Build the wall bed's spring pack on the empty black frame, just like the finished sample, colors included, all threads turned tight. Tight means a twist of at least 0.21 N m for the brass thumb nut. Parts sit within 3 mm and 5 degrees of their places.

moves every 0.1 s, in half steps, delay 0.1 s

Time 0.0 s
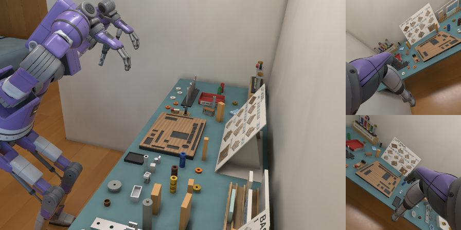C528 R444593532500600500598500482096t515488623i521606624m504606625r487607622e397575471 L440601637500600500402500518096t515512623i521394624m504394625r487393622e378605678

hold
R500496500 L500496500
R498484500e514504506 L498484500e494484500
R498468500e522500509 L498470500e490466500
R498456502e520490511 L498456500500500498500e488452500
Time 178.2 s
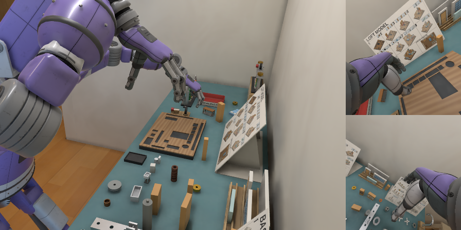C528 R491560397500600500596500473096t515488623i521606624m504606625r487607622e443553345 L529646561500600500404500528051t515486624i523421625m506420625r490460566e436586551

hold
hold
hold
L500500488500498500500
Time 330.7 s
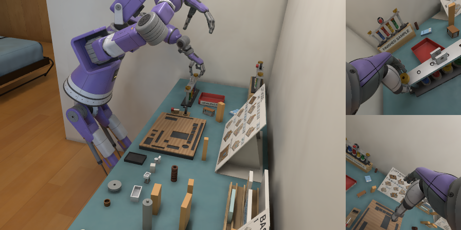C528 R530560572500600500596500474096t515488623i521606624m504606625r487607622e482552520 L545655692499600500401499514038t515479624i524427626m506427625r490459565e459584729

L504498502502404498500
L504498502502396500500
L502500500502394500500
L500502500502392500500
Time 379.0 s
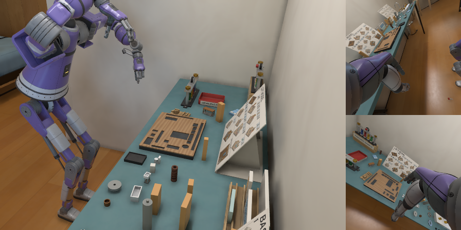C528 R440573551501600500596499474096t515488623i521606624m504606625r487607622e385557500 L450669679499600500453499588018t515476625i515431625m507456574r490459566e391582737

R444532432e419544457 L488536506500450500500
R452526441 L490528504500458498500
R456524443 L490528504500460498500e486510502
R454524443 L490530504500460500500
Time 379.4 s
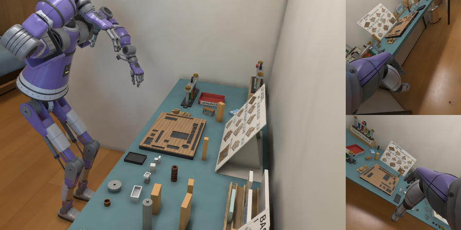C528 R431578539500600500596500474096t515488623i521606624m504606625r487607622e369567492 L448675680499600500431499572018t515476625i515431625m507456574r490459566e390581737

R452524443 L492528504500458500500
R450528440 L490532504500454500500
R444532430 L490538506500448500500
R438534424e436530500 L488542506502444500500e498540498
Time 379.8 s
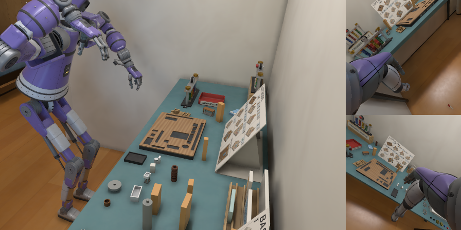C528 R420584526500600500596500474096t515488623i521606624m504606625r487607622e350576489 L446682681499600499411499546018t515476625i515431625m507456574r490459566e384590738

R434534422e380546518 L488542506502444500500e532518495
R431538416 L488540506502444498500e576498492
R429536414 L488538506500442498500
R438534424 L488542506500442498500
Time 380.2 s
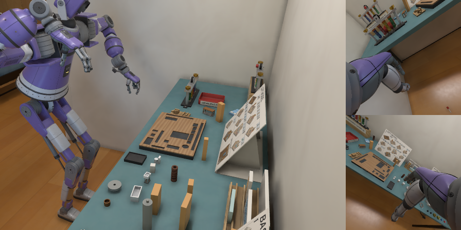C528 R406591510500600500596500474096t515488623i521606624m504606625r487607622e323584495 L443690682500600500400500506018t515476625i515431625m507456574r490459566e397592736

R446532434e449558530 L490544506500442500500e613524460
R456524447e475558519 L488542504502442500500e595538459
R473516463 L486542504502442500500e573548460
R481510479 L486544504502442500500e557554460
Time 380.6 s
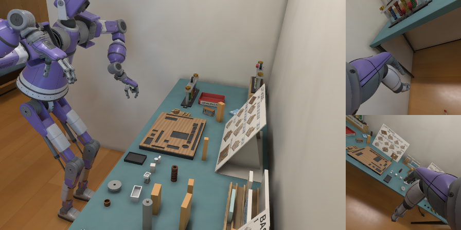C528 R397597498500600500596500474096t515488623i521606624m504606625r487607622e314593501 L441699683501600499406500465018t515476625i515431625m507456574r490459566e417598728

L486544504500442502500e539556465
L486544504500442502500e525556469
L488542506502444500500e513556472
L488542506502444500500e505554474
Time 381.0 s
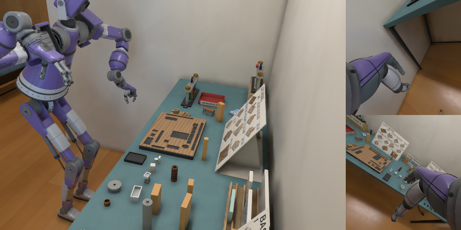C528 R396597497500600500596500474096t515488623i521606624m504606625r487607622e313593502 L439708684501600500428500430018t515476625i515431625m507456574r490459566e423610722

R500500500 L486542506500442502500e505550474
L486540504500444502500
L490536504500450500500
L492530504502460500500e492532486
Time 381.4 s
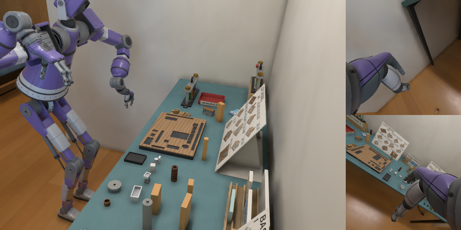C528 R396597497500600500596500474096t515488623i521606624m504606625r487607622e313593502 L436716686500600500461500408018t515476625i515431625m507456574r490459566e424619717

L494520502502474500500e486526494
L494510502500486500500
L498504500500494500500
hold
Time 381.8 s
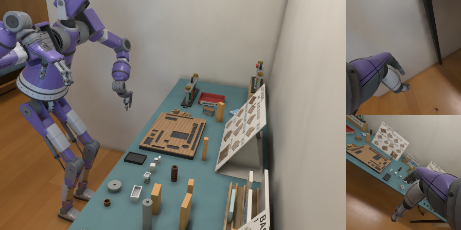C528 R396597497500600500596500474096t515488623i521606624m504606625r487607622e313593502 L435719686500600500474500403018t515476625i515431625m507456574r490459566e422623716

hold
hold
R500502500 L500502500
R500506500 L500506500e492510504
R500514500e490496506 L498514500e486520506
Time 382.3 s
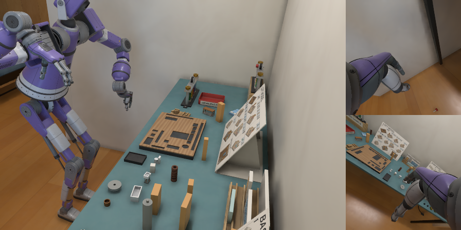C528 R396598497500600500596500474096t515488623i521606624m504606625r487607622e313593502 L435720686500600500474500403018t515476625i515431625m507456574r490459566e422624716

R500520500e484496510 L498520502e484528508
R500526500e486502510 L498526502e486534508
R502532500500500500500e490514510 L498532500e486542508
R500538500e490520510 L500538500500500500500e486546506
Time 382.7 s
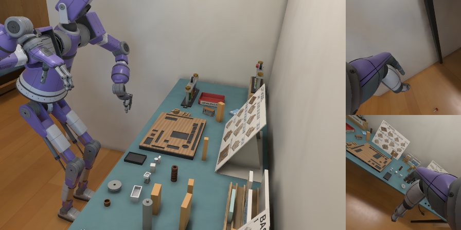C528 R397603497499600500596501474096t515488623i521606624m504606625r487607622e310594504 L434726686500600500474500403018t515476625i515431625m507456574r490459566e419631717

R500542500e488520514 L500542500e488548504
R500550500e487522516 L500550500e488554502
R500552500e487524516 L500552500e488554502
R500548500e490526514 L500548500e490550502
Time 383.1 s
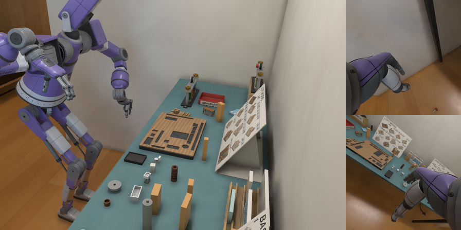C528 R397614497499600500596501474096t515488623i521606624m504606625r487607622e307599507 L434736686500600501474500403018t515476625i515431625m507456574r490459566e416642718

R500544500e492526512 L502544498e492548502
R500542500e494528510 L502542498e492546502
R500542500e496528510 L500542500e492544502
R500542498e496528510 L498542500e494544502
